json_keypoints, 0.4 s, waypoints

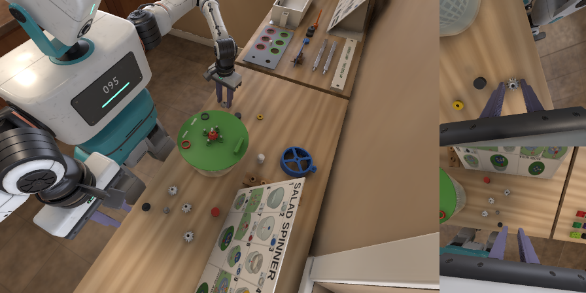R 341 -231 263, 0 0 -100, 5 -100 0, 25. L 281 354 25, 0 0 -100, -99 15 0, 40. Base. Camera 594 -219 745, -26 44 -86, 87 49 -1
{"right": {"points": [340.7, -230.5, 382.6, 339.3, -208.0, 262.6, 341.7, -253.2, 262.6]}, "left": {"points": [280.5, 354.4, 145.3, 251.1, 358.8, 25.2, 310.3, 349.6, 25.3]}, "base": [0.0, 0.0, 0.000]}

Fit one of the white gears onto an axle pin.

{"right": {"points": [340.6, -230.5, 382.7, 339.2, -208.0, 262.6, 341.6, -253.2, 262.7]}, "left": {"points": [279.9, 354.7, 145.2, 270.4, 355.7, 25.2, 290.2, 352.7, 25.3]}, "base": [-0.2, 0.0, 0.000]}
